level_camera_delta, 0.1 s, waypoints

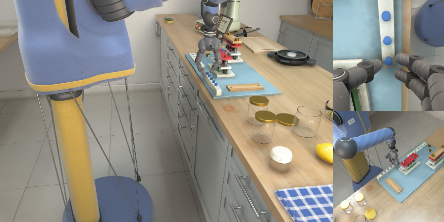R 216 537 1416, 0 100 0, -100 0 -4, 22, tips 0 -23 176, 15 21 178, -15 21 178. Base. Camera 1518, 0 48 87, 100 0 0

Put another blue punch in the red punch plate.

R500500500500500500490t500504500i500496500m500495500 B500500500
